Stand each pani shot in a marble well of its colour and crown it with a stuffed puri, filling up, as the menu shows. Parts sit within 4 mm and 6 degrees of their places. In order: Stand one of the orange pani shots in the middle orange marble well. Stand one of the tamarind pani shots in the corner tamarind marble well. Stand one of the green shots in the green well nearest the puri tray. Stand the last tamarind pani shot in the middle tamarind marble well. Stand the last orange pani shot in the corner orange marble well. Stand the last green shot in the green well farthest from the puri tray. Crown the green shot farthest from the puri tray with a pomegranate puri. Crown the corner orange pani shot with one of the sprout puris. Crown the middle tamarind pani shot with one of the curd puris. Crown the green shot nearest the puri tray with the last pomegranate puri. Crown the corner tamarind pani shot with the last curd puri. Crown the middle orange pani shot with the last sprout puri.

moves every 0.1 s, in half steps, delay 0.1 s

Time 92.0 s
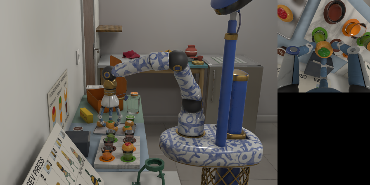C517 R466649615500600500503500400046t500469647i527516646m473516647e544565600

R497500392e511524467
R497500392e507526468
R496504395e502528469
R496508400e498530470
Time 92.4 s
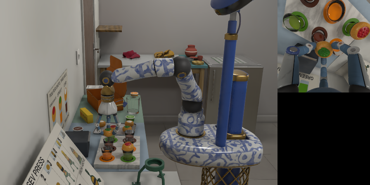C517 R466649591500600501503501400046t500469647i527516646m473516647e546571592

R499512425e496524477
R501514455e497516484
R499508480
R499504496
